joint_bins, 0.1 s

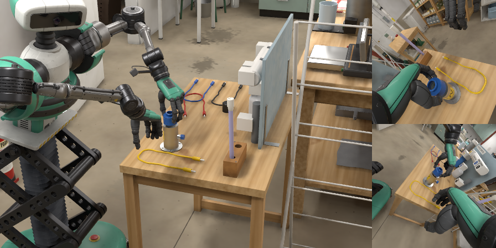R joints -40 134 47 117 135 -37 -43, 438 -70 919, 1 -1 -100, 12 99 -1, 59, tips 15 10 124, 21 84 125, 4 84 125, -12 85 122, -27 84 111. L joints 123 76 -118 136 -113 51 -141, 435 170 888, -1 -1 -100, -87 49 0, 49, tips 14 -15 124, 24 -79 125, 6 -79 126, -10 -42 56, -22 -42 51. Torso joints 192. Base. Camera 1074 -1441 1760, -30 83 -46, 94 33 -2

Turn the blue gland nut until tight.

128 128 128 128 128 128 128 157 128 128 128 128 128 128 128 128 128 128 128 128 128 128 128 124 116 132 131 114 156 181 167 128 128 128 128 128 128 128 127 127 128 129 129 128 129 128 128 128 128 128
